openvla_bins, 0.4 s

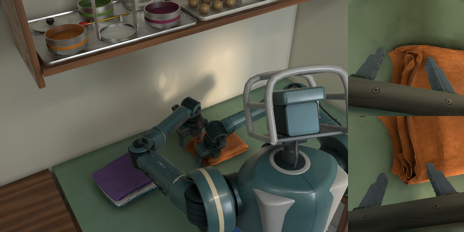R 129 161 1514, -8 52 85, 86 -40 32, 69. L 67 100 1601, 2 64 77, 86 -39 31, 72. Base. Camera 1075, -4 -80 -59

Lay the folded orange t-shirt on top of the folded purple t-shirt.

129 137 135 128 128 128 160 127 139 133 128 128 128 166 128 128 128
